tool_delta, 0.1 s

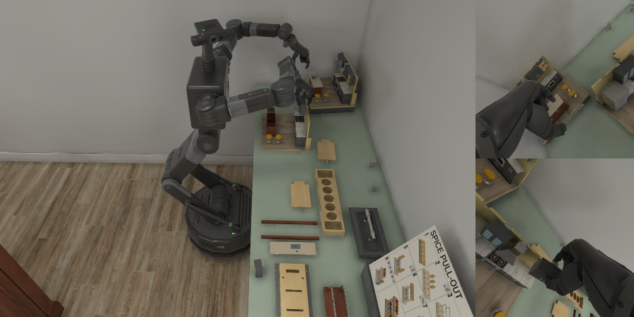R 305 1077 1518, -5 95 -31, 100 4 -2, 20, tips 15 23 124, 15 70 125, 6 45 63, -10 42 56, -22 41 51. L 328 1051 1847, 0 100 -1, -97 0 23, 34, tips 15 -13 124, 14 -80 125, 6 -43 74, -10 -40 66, -21 -39 60. Base. Camera 2124, -2 69 72, 100 3 0

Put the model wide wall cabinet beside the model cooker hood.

R509509521500501500485t501518495i503482495m500499501r500500500l501499501 L502499500500500500499t500499500i500501500m500499499r500500500l500500500 B500500500
